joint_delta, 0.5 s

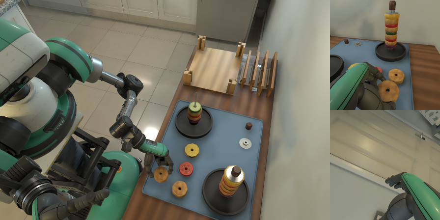R joints 52 -2 -1 139 -20 -88 100, 505 -251 460, 93 32 17, 34 -93 -11, 96, tips 15 -12 123, 21 106 124, 4 106 125, -13 107 122, -28 104 102. L joints 42 26 -51 125 7 -91 100, 487 -3 59, 28 -50 -82, -87 -49 0, 32, tips 15 -14 124, 15 -78 125, 6 -44 69, -9 -40 61, -21 -39 55. Torso joints 229. Base. Camera 641 -253 855, -24 53 -82, 94 34 -6

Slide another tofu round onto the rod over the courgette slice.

R499500500500500500500500 L544593659554683460423484t500493499i501507499m500500497r499499498l500499498 B500500500
